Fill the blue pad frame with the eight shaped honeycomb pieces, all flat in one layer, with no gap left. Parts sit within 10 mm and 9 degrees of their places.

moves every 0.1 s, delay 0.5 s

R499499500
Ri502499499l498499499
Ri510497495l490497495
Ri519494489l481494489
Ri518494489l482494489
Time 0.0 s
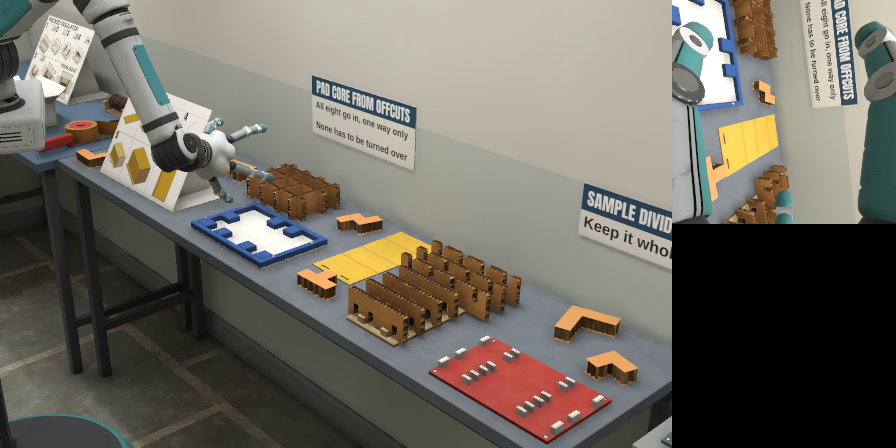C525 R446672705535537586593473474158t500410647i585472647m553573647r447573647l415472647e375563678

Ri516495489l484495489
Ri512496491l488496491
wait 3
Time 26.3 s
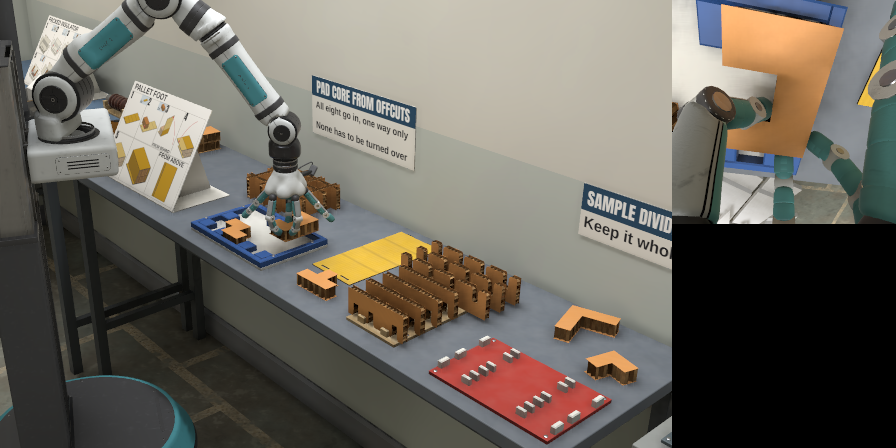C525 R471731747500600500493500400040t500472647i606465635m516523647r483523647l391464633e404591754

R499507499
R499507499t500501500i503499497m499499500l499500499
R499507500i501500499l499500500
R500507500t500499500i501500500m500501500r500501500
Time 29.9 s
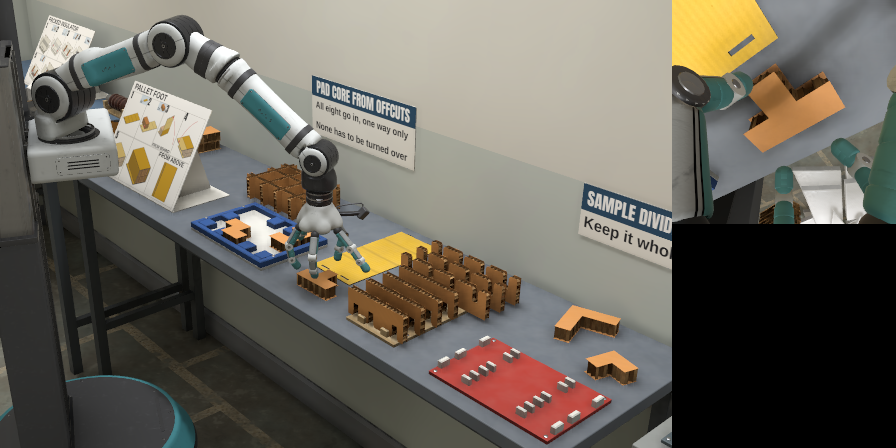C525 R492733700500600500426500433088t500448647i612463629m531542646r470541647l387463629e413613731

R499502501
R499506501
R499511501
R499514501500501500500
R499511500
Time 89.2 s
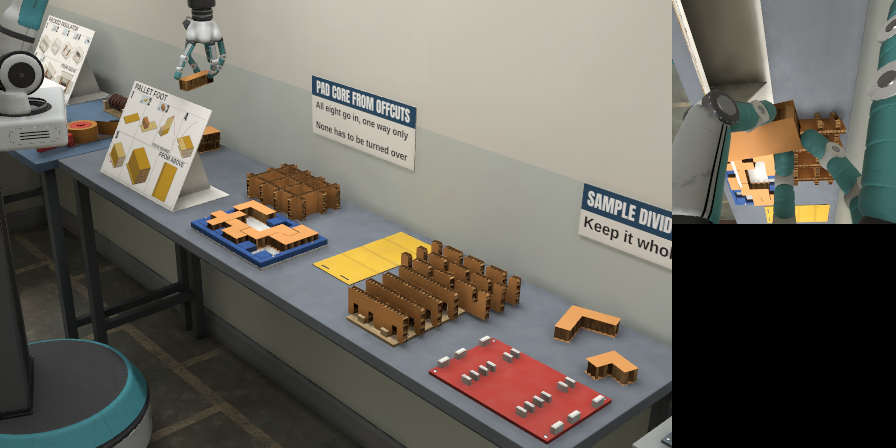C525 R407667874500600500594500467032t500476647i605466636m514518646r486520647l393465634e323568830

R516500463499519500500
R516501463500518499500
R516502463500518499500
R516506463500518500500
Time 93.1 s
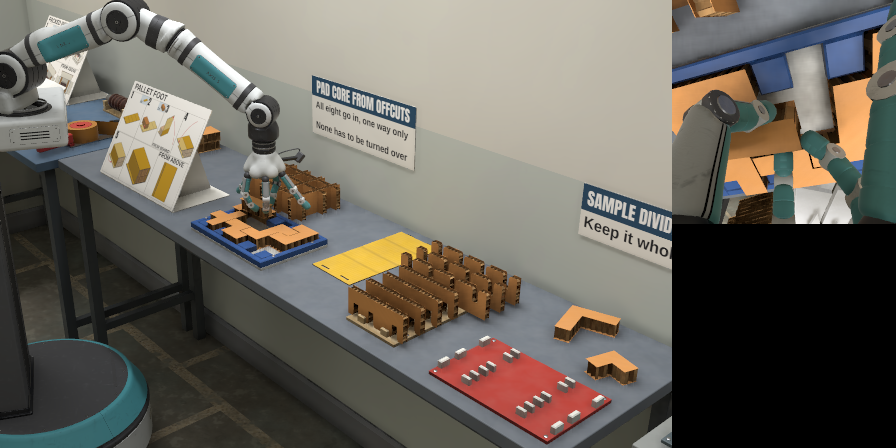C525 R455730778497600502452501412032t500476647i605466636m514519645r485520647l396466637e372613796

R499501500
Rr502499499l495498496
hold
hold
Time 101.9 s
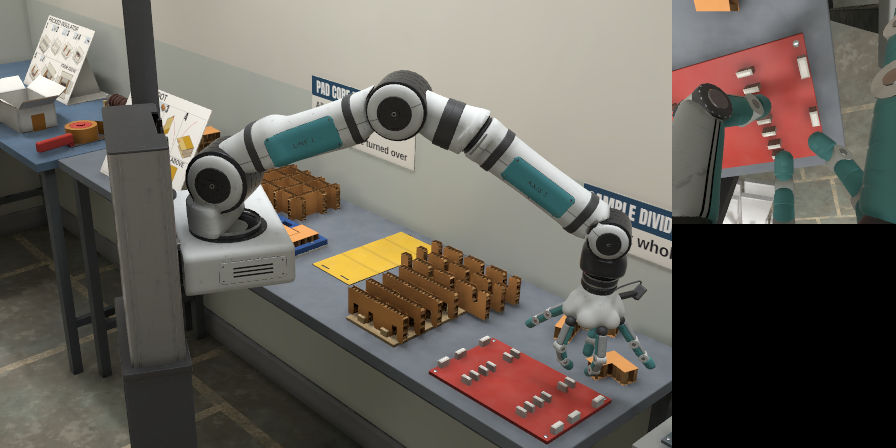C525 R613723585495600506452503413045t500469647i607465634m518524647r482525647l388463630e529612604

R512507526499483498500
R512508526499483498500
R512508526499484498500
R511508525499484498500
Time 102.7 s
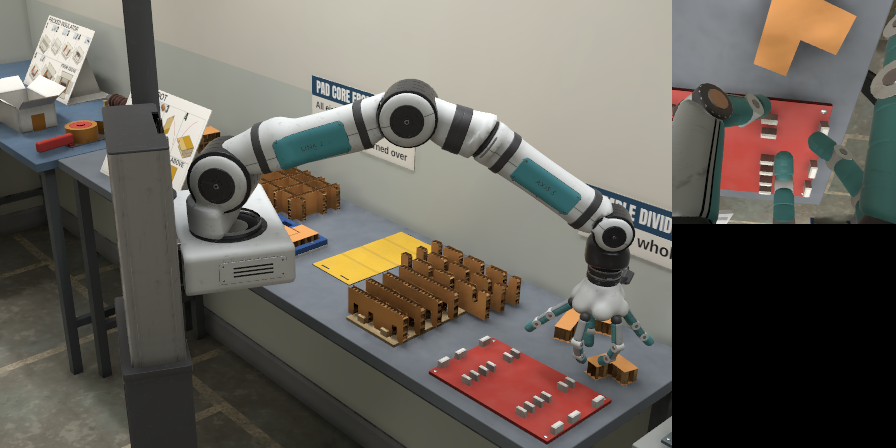C525 R622729603498600502489502401045t500469647i607465634m518524647r482525647l388463630e533618613

R501502503
R499500501500499500500
hold
R499499500
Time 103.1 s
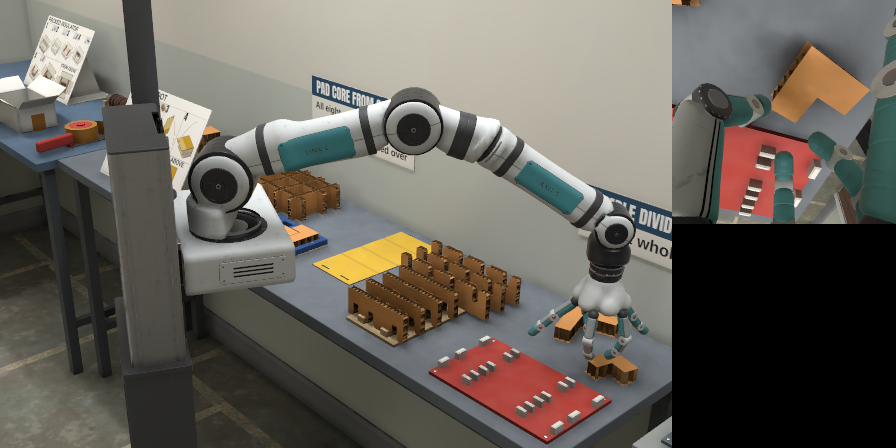C525 R626733612499600500510500400045t500469647i607465634m518524647r482525647l388463630e536623618

hold
R500502499
R502505498500501499500
R502510498
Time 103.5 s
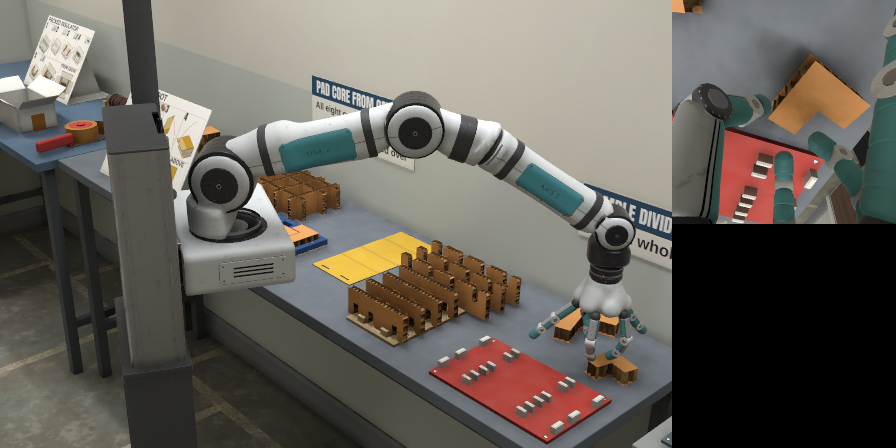C525 R627734614500600500513500401045t500469647i607465634m518524647r482525647l388463630e536625619

R502514499
R501512499
R499508499t500502500i505498495m499499500r501499500
R499504500t500505500m497496500r503496500
Rt500505500
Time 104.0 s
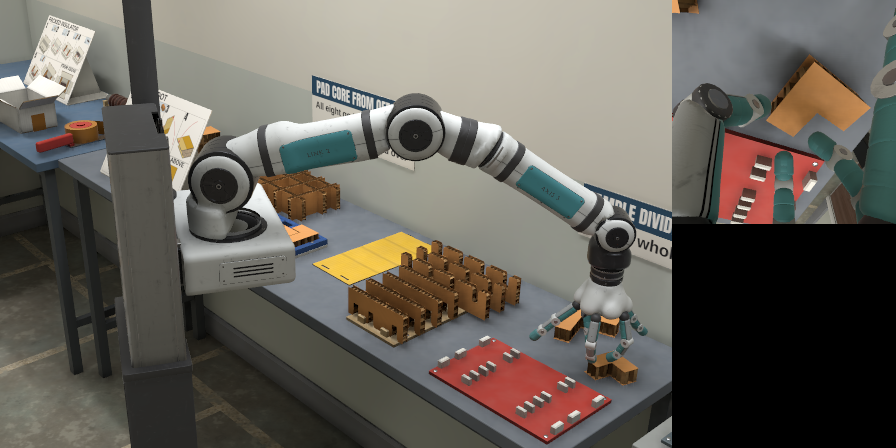C525 R628736613500600500513500401045t500469647i607465634m518524647r482525647l388463630e537626619

R499500500t500505500m497496500r503496500
Rt500505500m497496500r503496500
Rt500505500m497496500r503496500
Rt500501500m499499500r501499500
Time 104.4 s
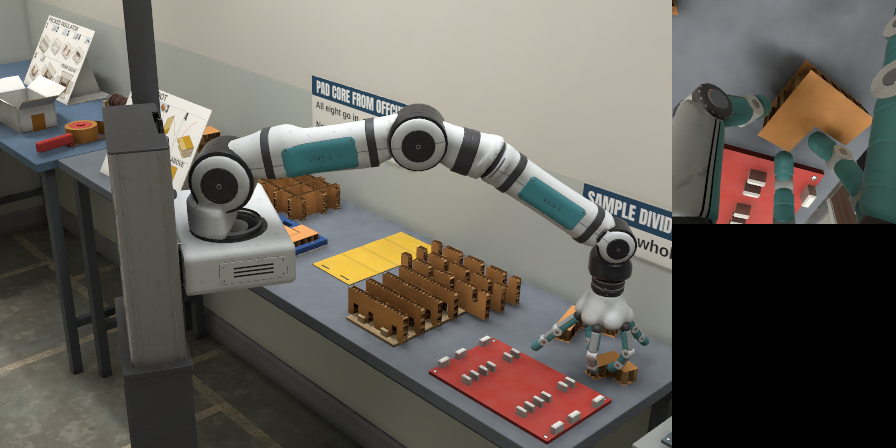C525 R628741613500600500512500401045t500470647i608465634m518524647r482525647l388463630e538631619

Rt500502498i503499497m499498498r501498498l501501501
Ri502500498r501499498l503501503
Ri502500499l504501504
Rr501500500l504501503
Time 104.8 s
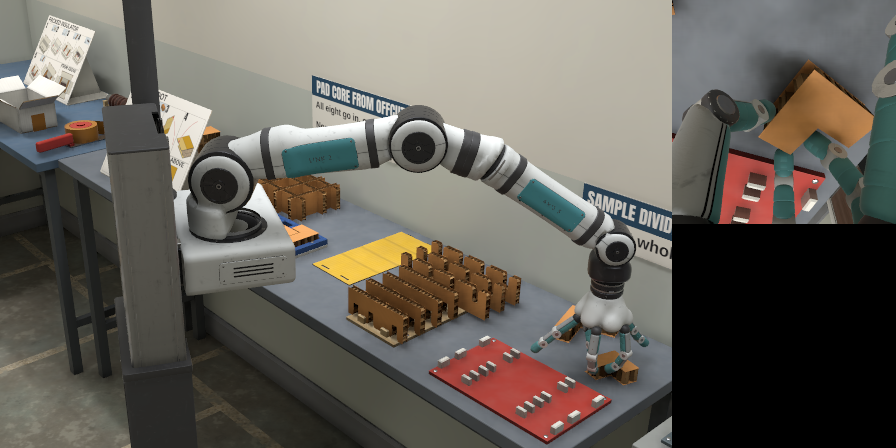C525 R628742613500600500512500401034t500475647i609464633m515520647r485521647l388463630e538631619

R499497500i502499498l501500501
R499492500
R499486500i499500501l501501501
R498476501i498501502l500501500
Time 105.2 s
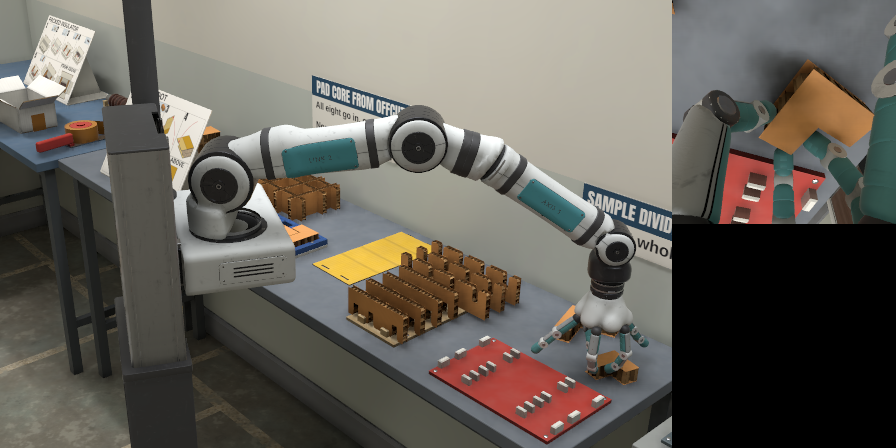C525 R628742613500600500512500401033t500476647i608465634m515520646r485519646l389464631e538631619

R495468503
R486471509i500500499l501500500
R475480517500499500500
R466485524500498500500
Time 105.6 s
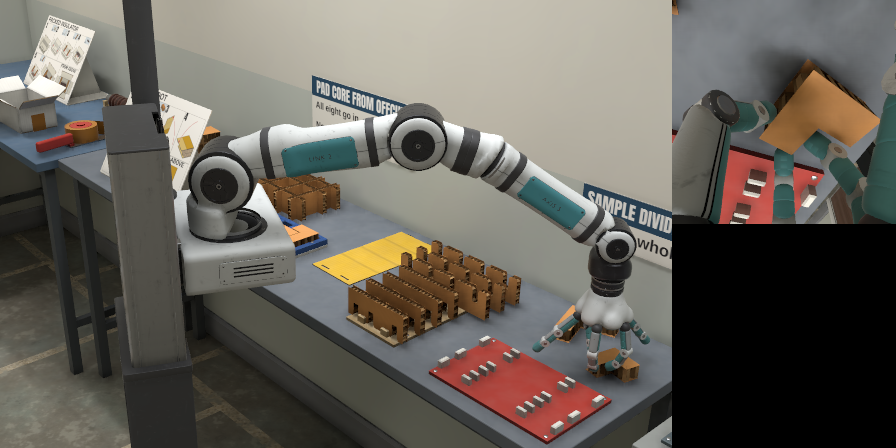C525 R628740613500600500512500401033t500476646i610464632m515520646r485520647l391464632e538630619

R459488528i499500501m498498499l500500501
R457489530500498501500
R457489530500498501500
R457490530
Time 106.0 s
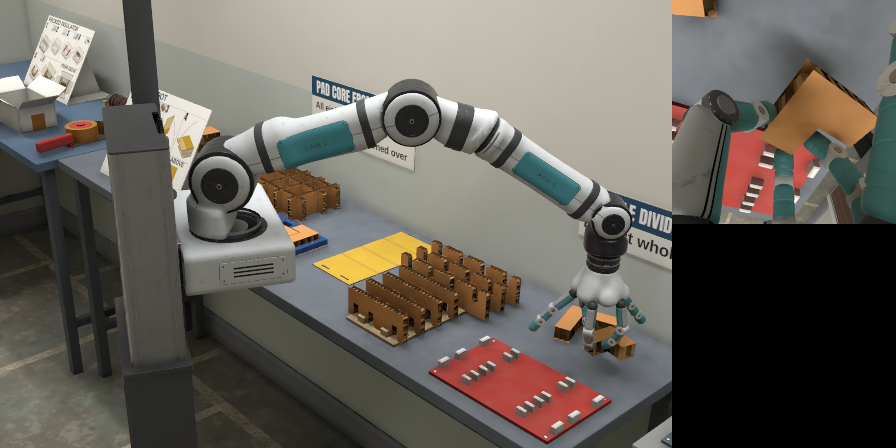C525 R624729616501600500513500401033t500476646i608465634m515520646r485520647l392465634e535620620

R456490530500498500500r502499499l499500499
R456489530
R457489529501498501500
R457490529501498501500t500502500l501500500
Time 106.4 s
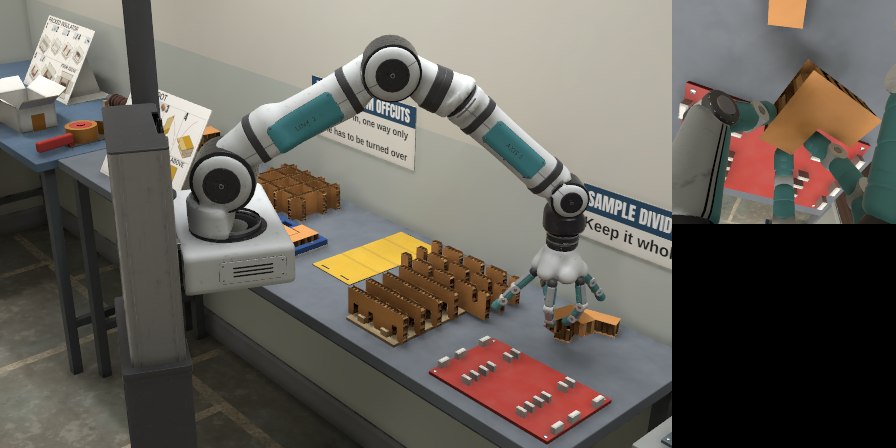C525 R607724628501600500516500401033t500476646i608465633m515520646r485520647l392465634e526602626

R457491530500498501500
R457493530500498501500
R457496530
R457498530501498501500
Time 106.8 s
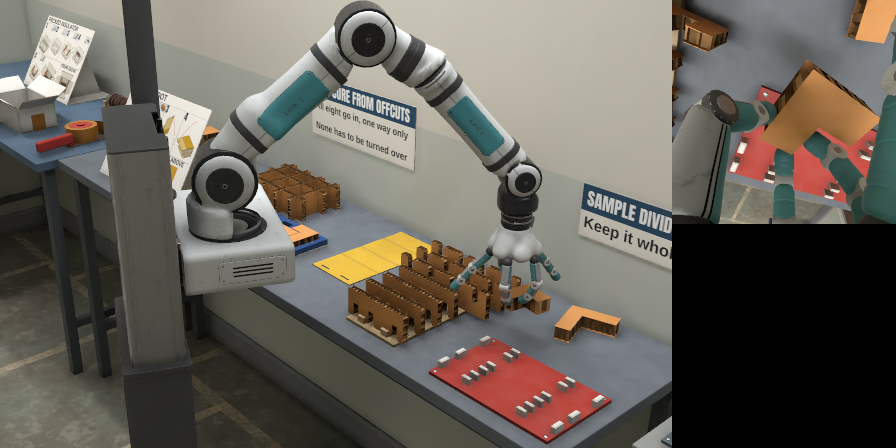C525 R587719642501600499518499402033t500476646i607465634m515520646r486520646l392465634e514588632

R456498529
R456498529500498500500
R456499530500498500500
R457499530
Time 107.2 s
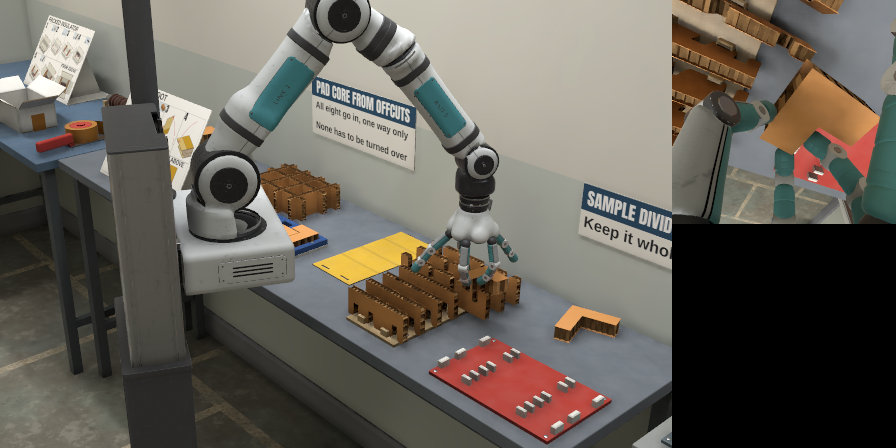C525 R568716655501600499521499402033t500476647i607465634m515520646r486520646l394465634e503579637

R457499529501498501500
R457499529t500502499r500499500
R456500529501498501500
R456500530
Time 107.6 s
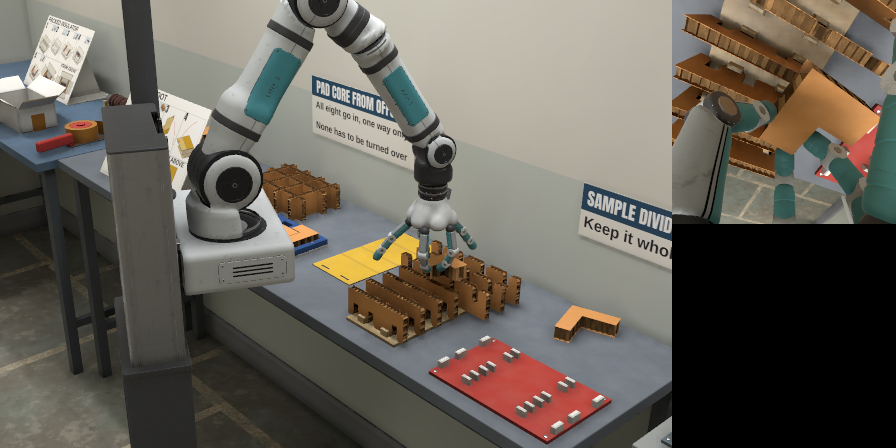C525 R549716669501600499524499403033t500476647i607465634m515520646r486520646l394465634e492573642

R457500530500498500500
R457501530
R456504529501498501500
R457506529501498501500
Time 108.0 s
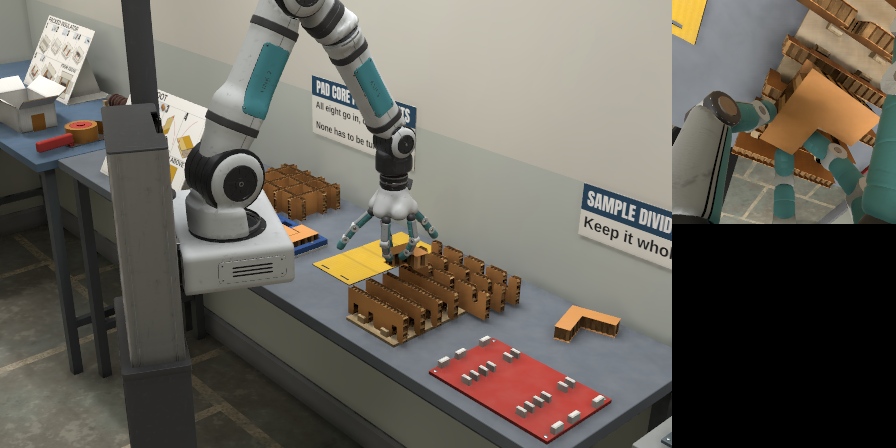C525 R530716682501600500526499403033t500476647i607465634m515520646r486520646l394465634e483570647

R458507530501498501500
R458508530
R457508530501499501500
R457508530501498501500
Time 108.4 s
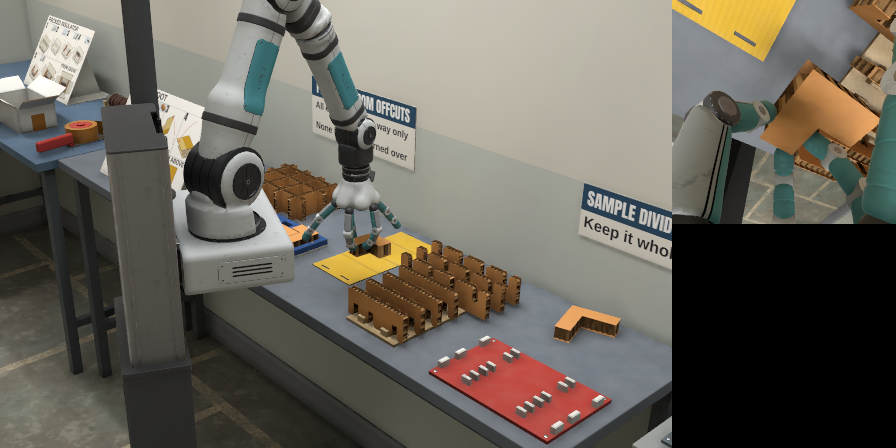C525 R510717696501600499529499404033t500476647i607465634m515521646r485520647l394465634e475569652

R458508530500498501500
R458508530501498500500
R457508530501498500500
R457508530501498501500
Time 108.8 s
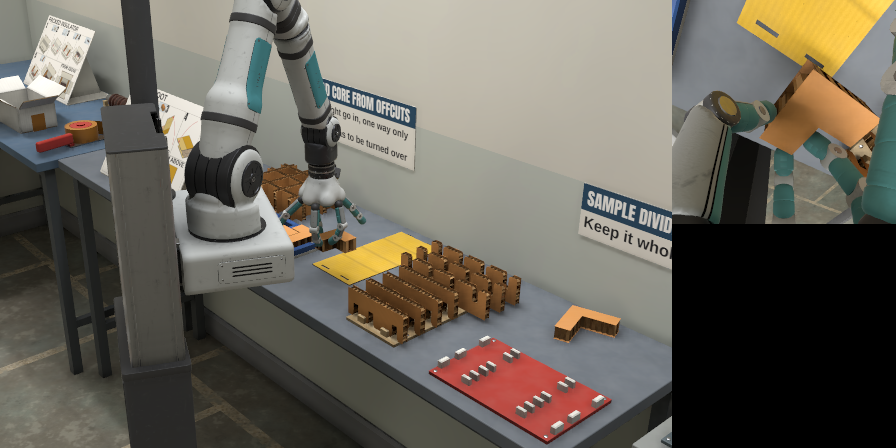C525 R491720709501600500531499405033t500476647i607465634m515521646r485520647l394465634e469570660

R458508530
R462507527500499501500
R467507523500498501500
R477507516
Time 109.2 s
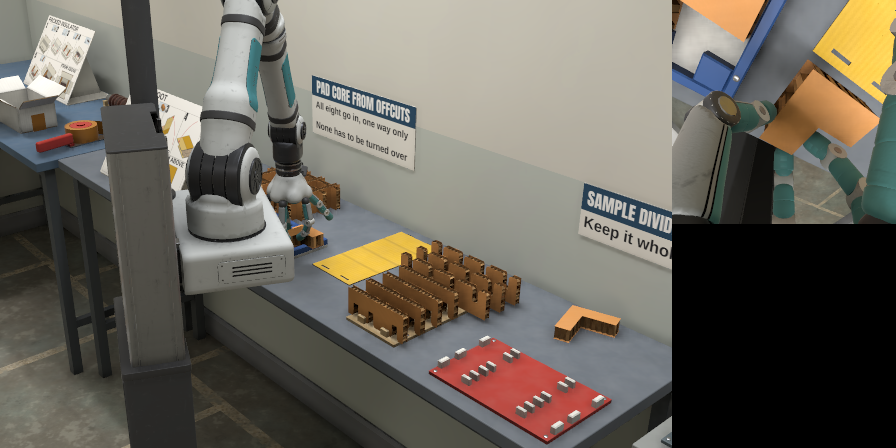C525 R472724723501600500534499406033t500476647i607465634m515521646r485520647l394465634e462574669

R487505509
R494502503
hold
hold
